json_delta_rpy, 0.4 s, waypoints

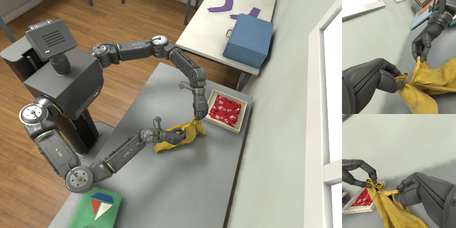R 601 83 959, 19 86 -47, 98 -21 0, 0, tips 13 39 102, 18 49 105, 3 47 104, -10 43 102, -24 44 92. L 635 170 990, 13 -17 -98, -60 78 -21, 4, tips 14 -35 104, 17 -53 105, 4 -50 105, -10 -47 102, -23 -49 92. Base. Camera 662 -378 1797, -15 52 -84, 90 42 10

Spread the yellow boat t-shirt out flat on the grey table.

{"right": {"position": {"x": -3.2, "y": -7.2, "z": -2.4}, "rotation": {"roll": 0.0, "pitch": 0.1, "yaw": 0.1}, "thumb": {"thumb_x": 0.8, "thumb_y": 10.3, "thumb_z": -4.5}, "index": {"index_x": -1.0, "index_y": -10.6, "index_z": -4.0}, "middle": {"middle_x": 0.4, "middle_y": -1.7, "middle_z": -1.1}, "ring": {"ring_x": 0.0, "ring_y": -0.1, "ring_z": 0.0}, "little": {"little_x": 0.1, "little_y": 0.4, "little_z": 0.0}}, "left": {"position": {"x": 1.6, "y": 6.2, "z": 1.8}, "rotation": {"roll": 0.1, "pitch": 0.0, "yaw": 0.0}, "grip": 0.02, "thumb": {"thumb_x": -0.9, "thumb_y": -1.3, "thumb_z": -0.7}, "index": {"index_x": 0.0, "index_y": -0.1, "index_z": 0.6}, "middle": {"middle_x": 0.0, "middle_y": 0.8, "middle_z": -0.3}, "ring": {"ring_x": 0.0, "ring_y": -0.4, "ring_z": 0.0}, "little": {"little_x": -0.1, "little_y": -0.4, "little_z": 0.0}}, "base": {"forward": 0.1, "left": 0.1, "turn_left": 0.0}}
